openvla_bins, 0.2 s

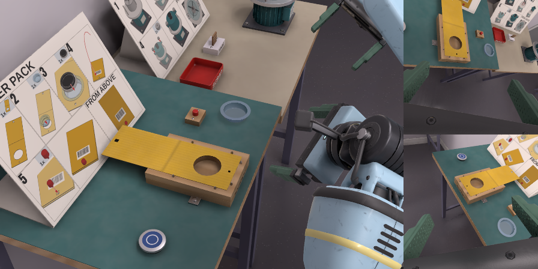R 289 -190 1137, -72 69 4, -67 -71 20, 110. L 158 11 872, -38 -3 92, 57 -79 21, 110. Base. Camera 920, 0 -73 -68

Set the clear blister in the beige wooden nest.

128 128 128 128 128 128 255 128 128 128 128 128 128 255 137 126 128
